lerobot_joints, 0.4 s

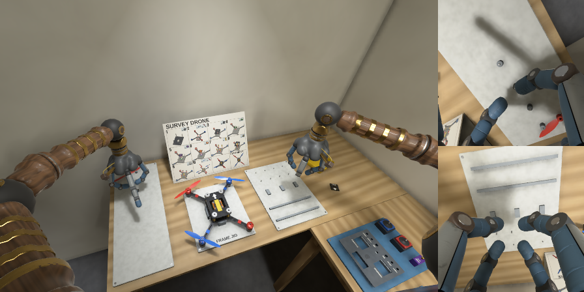R joints 77 77 -92 121 77 -95 7, 552 -399 190, 0 0 -100, 80 61 0, 38, tips 0 -29 179, 29 0 179, 0 29 179, -29 1 179. L joints 38 81 -104 68 94 -82 -50, 763 306 71, -19 -3 -98, -19 98 0, 24, tips 0 22 163, 146 0 158, 0 -22 163, -146 0 158. Torso joints 429. Base. Camera 116 170 852, 68 -28 -68, -33 -94 6
{"right_j1.pos": 76.7, "right_j2.pos": 76.8, "right_j3.pos": -91.7, "right_j4.pos": 121.1, "right_j5.pos": 77.4, "right_j6.pos": -95.2, "right_j7.pos": 6.7, "right_grip.pos": 20, "right_thumb_x.pos": 0.0, "right_thumb_y.pos": -28.9, "right_thumb_z.pos": 179.0, "right_index_x.pos": 28.8, "right_index_y.pos": -0.2, "right_index_z.pos": 179.0, "right_middle_x.pos": -0.2, "right_middle_y.pos": 29.0, "right_middle_z.pos": 179.0, "right_ring_x.pos": -28.6, "right_ring_y.pos": 0.5, "right_ring_z.pos": 178.9, "left_j1.pos": 38.5, "left_j2.pos": 80.9, "left_j3.pos": -103.7, "left_j4.pos": 67.7, "left_j5.pos": 93.8, "left_j6.pos": -82.4, "left_j7.pos": -49.8, "left_grip.pos": 12, "left_thumb_x.pos": 0.0, "left_thumb_y.pos": 21.5, "left_thumb_z.pos": 163.0, "left_index_x.pos": 146.0, "left_index_y.pos": 0.1, "left_index_z.pos": 157.6, "left_middle_x.pos": -0.3, "left_middle_y.pos": -21.9, "left_middle_z.pos": 163.3, "left_ring_x.pos": -145.8, "left_ring_y.pos": 0.3, "left_ring_z.pos": 157.7, "t1.pos": 428.9, "forward.pos": 0.0, "left.pos": 0.0, "turn_left.pos": 0.0}

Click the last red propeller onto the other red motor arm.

{"right_j1.pos": 76.7, "right_j2.pos": 76.8, "right_j3.pos": -91.7, "right_j4.pos": 121.1, "right_j5.pos": 77.4, "right_j6.pos": -95.2, "right_j7.pos": 6.7, "right_grip.pos": 20, "right_thumb_x.pos": 0.0, "right_thumb_y.pos": -29.5, "right_thumb_z.pos": 179.1, "right_index_x.pos": 29.4, "right_index_y.pos": -0.4, "right_index_z.pos": 179.1, "right_middle_x.pos": -0.7, "right_middle_y.pos": 29.8, "right_middle_z.pos": 178.6, "right_ring_x.pos": -28.7, "right_ring_y.pos": 0.4, "right_ring_z.pos": 178.9, "left_j1.pos": 39.2, "left_j2.pos": 79.1, "left_j3.pos": -104.3, "left_j4.pos": 67.6, "left_j5.pos": 92.2, "left_j6.pos": -81.2, "left_j7.pos": -50.1, "left_grip.pos": 12, "left_thumb_x.pos": 0.0, "left_thumb_y.pos": 21.6, "left_thumb_z.pos": 163.0, "left_index_x.pos": 145.3, "left_index_y.pos": 0.1, "left_index_z.pos": 157.5, "left_middle_x.pos": -0.3, "left_middle_y.pos": -22.0, "left_middle_z.pos": 163.3, "left_ring_x.pos": -146.1, "left_ring_y.pos": -0.4, "left_ring_z.pos": 157.3, "t1.pos": 429.0, "forward.pos": 0.0, "left.pos": 0.1, "turn_left.pos": 0.0}
